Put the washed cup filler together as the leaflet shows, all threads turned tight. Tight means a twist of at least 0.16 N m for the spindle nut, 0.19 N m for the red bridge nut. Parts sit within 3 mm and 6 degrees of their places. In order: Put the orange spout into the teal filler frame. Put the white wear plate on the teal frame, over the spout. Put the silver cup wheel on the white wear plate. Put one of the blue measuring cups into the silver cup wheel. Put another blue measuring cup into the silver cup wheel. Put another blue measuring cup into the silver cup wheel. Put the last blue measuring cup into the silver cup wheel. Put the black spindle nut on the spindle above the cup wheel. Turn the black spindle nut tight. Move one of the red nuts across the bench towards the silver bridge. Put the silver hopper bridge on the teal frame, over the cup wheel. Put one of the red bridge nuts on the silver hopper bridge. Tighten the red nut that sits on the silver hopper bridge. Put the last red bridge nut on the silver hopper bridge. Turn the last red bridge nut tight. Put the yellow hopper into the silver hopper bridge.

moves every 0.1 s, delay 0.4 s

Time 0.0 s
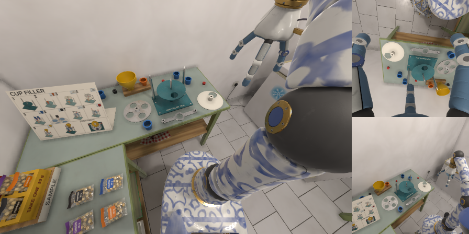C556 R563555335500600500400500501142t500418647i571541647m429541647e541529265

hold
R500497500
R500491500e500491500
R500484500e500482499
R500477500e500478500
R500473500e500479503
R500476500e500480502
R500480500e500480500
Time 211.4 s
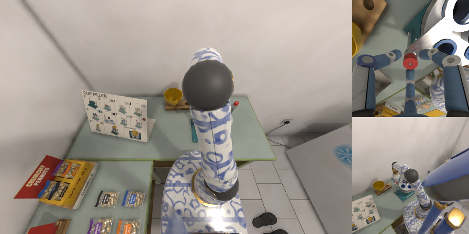C556 R535633367501600500557500418037t500473646i523513646m477513647e518538293

R500499500500445500500
R500500499500445500500
R501500500500445500500
R501500500500445501500
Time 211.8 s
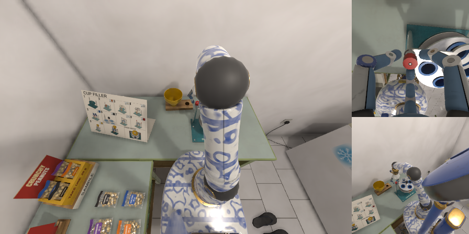C556 R535633367500600500599500488037t500473646i523513646m477513647e523537293

R500500500500445501500
R500499500500445500500
R500499500500445500500
R500500500500445500500
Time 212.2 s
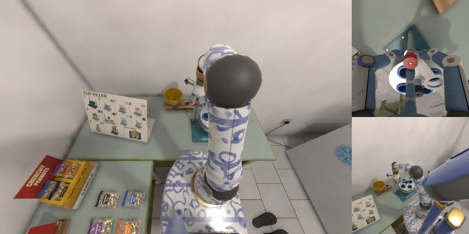C556 R535633367501600500582499558037t500473646i523513646m477513647e528536293

R500500500500445500500
R500500500500445500500
R500500500500445500500
R500500500500445500500
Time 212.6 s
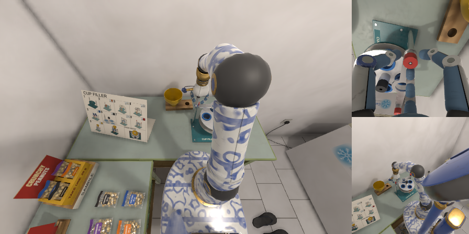C556 R535633367501600500511500599037t500473646i523513646m477513647e531536293

R500499500500446500500t500502500i498499500m502499500e502500500
R500499500500445500500t500507500i494496500m507496500
R500500500500448500500t500511500i491495500m510494500
R501500500500469500500t500511500i490495500m511494500
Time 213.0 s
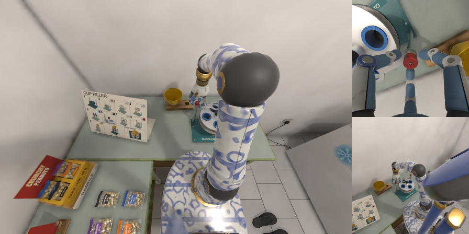C556 R535633367501600500433501575037t500473646i523513646m477513647e534535293

R500500500500493500500t500501499i498499499m503498498
R500500500500522500500t500507495i488492492m514493491
R500501500500546500500t500516490i478486484m524487483
R500500500500556500500t500521488i473485481m527484480
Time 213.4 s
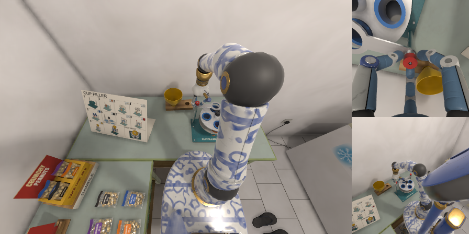C556 R535633367501600500400501508024t500481647i518510647m482510647e535535293

R500499499500558500500i473487482m525484482
R500499499500558500500t500519490i473488483m524483483
R500499499500557500500
R500499500500557500500
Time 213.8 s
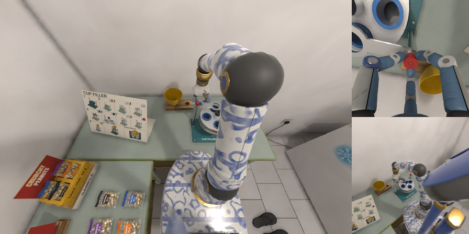C556 R535633367501600500412501548021t500482645i517508645m485510645e533535293

R500499500500557500500
R500499500500558500500
R500499500500557500500i472489483m523483483e490501499
R500499500500557500500
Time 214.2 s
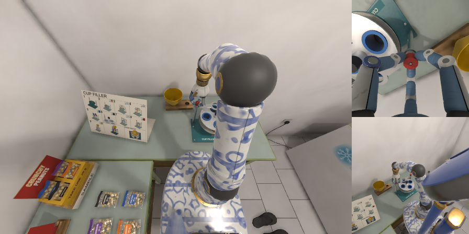C556 R535633367501600500481500598020t500482645i517508645m486510645e531536293

R500499500500553500500
R500499500500534500500
hold
hold
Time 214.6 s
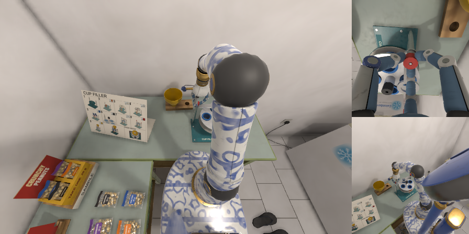C556 R535633367501600500563500578020t500482645i517508645m485510645e527536293

hold
hold
hold
Ri472490483m523482483
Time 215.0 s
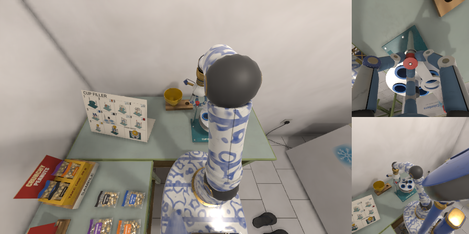C556 R535633367500600500588500547020t500482645i517508645m485509645e526536293

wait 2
R501498500500510500500
R501498500500519500500
R500499500500522500500
R500499500500522500500
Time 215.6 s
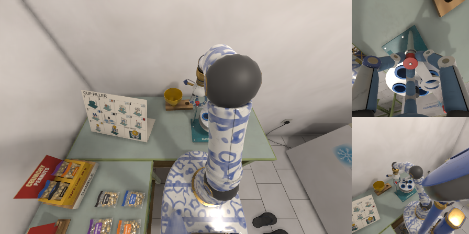C556 R535633367500600500588500547020t500482645i516508645m485509645e526536293

R500498500500523500500
R501498500500523500500
R501499500500522500500
R500499500500522499500i472491483m522481483
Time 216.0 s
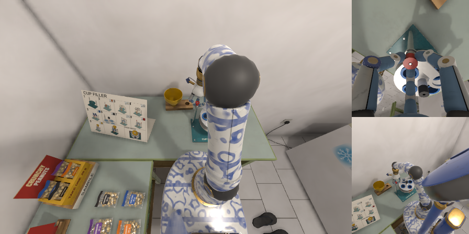C556 R535633367500600500599500514020t500482645i516508645m485509645e525536293

R500499500500522499500
R501499500500520500500i471493483m520479483
R501499500500513500500
Ri470495483m519477483
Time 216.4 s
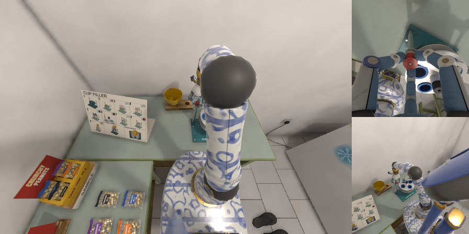C556 R535633367501600500599499485020t500482645i517506645m486511645e524537293

hold
hold
R501499500500509500500i470496483m519476483
R501499500500518500500
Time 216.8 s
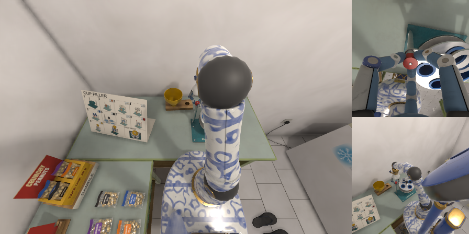C556 R535633367501600500594499466020t500482645i517506645m486511645e523537293

R501499500500521500500
R501499500500521500500t501520489i469497482m518475482e492501500
R501499500500521500500
R501499500500520500500
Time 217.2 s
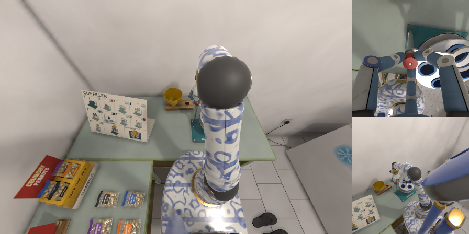C556 R535633367500600500588500452020t500482645i517506645m486511645e522537293

R501499500500513500500t501520489i469498482m518473482
Rt501520489i471500484
hold
Rt501520489i472501485m518471481
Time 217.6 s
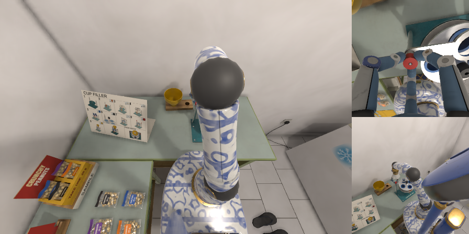C556 R535633367500600500572500431019t500482645i515505644m485512646e519538293

Rt501515492i478498489m517478486
Rt500505498i493499497m506493497
Rt500499500i501500500m499500500
Rt500499500i501501500m499500500
Rt500499500i500502500m498500500
Rt500498500i500502500m497500500
Rt500494500i504505500m493502500
Rt500492500i506508500m492502500
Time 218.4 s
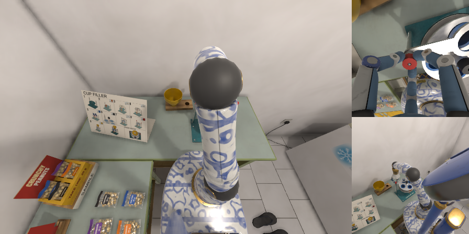C556 R535633367500600500570500428024t500480646i518505645m484514646e519538293

Rt500494501i507509501m494501501
Ri504505502
Ri502502501
hold
hold
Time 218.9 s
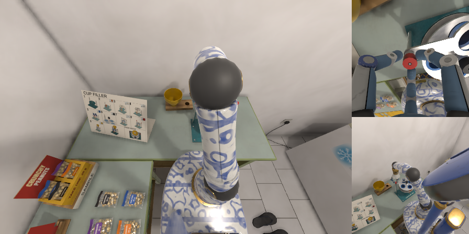C556 R535633367500600500569500428036t500473646i522511645m478515646e519538293

Rm499499500
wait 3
R499489501
R496479504500498500500t500497500i502502500m498502499
R487482513500494500500t500492500i507504500m493505499
R476490525500489500500t500486500i512507500m489507500
